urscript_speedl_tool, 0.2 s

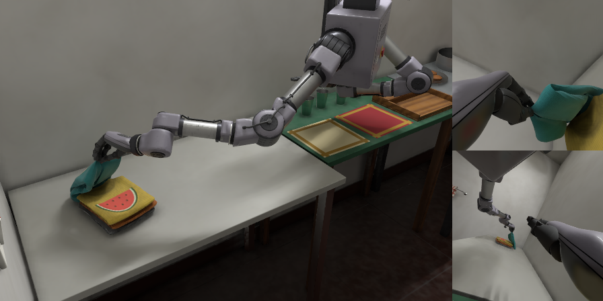R 327 737 1615, -58 65 -50, -63 -74 -23, 29, tips 55 104 74, 30 143 97, 5 154 102, -20 144 98, -44 122 85. L -403 704 1122, -73 68 -8, 58 55 -60, 0, tips 13 -41 124, 21 -52 126, 5 -45 124, -11 -47 122, -28 -49 109. Base. Camera 1703, -1 52 85, 100 2 0

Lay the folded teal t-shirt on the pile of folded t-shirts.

speedl(in_tool([0.000, 0.000, 0.000, 0.00, 0.00, 0.00]), a=5) # right
rq_move(178) # right
set_thumb([0.000, 0.000, 0.000]) # right
set_index([0.000, 0.000, 0.000]) # right
set_middle([0.000, 0.000, 0.000]) # right
set_ring([0.000, 0.000, 0.000]) # right
set_little([0.000, 0.000, 0.000]) # right
speedl(in_tool([-0.005, 0.044, -0.007, 0.00, 0.00, 0.00]), a=5) # left
rq_move(255) # left
set_thumb([0.000, 0.000, 0.000]) # left
set_index([0.000, 0.000, 0.000]) # left
set_middle([0.000, 0.000, 0.000]) # left
set_ring([0.000, 0.000, 0.000]) # left
set_little([0.000, 0.000, 0.000]) # left
set_base([0.000, 0.000, 0.00])
